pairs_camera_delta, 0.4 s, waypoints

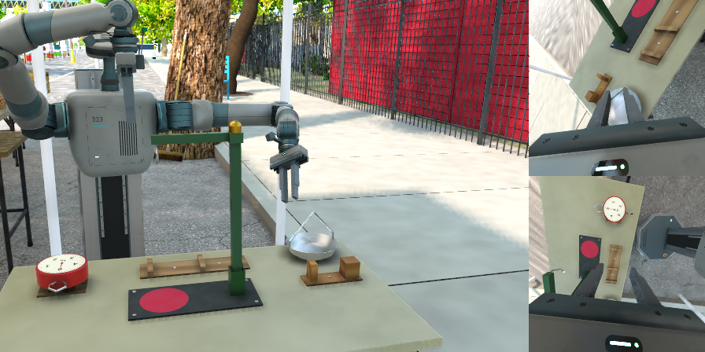R -353 -158 1274, 1 95 30, -26 -29 92, 62. L 81 66 1544, 0 86 -51, -77 32 55, 29. Base. Camera 641, 2 -97 -26

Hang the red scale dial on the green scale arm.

R: position x=-49 y=+118 z=-13 rotation rx=+4.9 ry=-26.4 rz=-10.3 | L: position x=+94 y=+32 z=+38 rotation rx=+0.2 ry=-0.4 rz=-0.4 | base forward=+0 left=+0 turn_left=+0.0
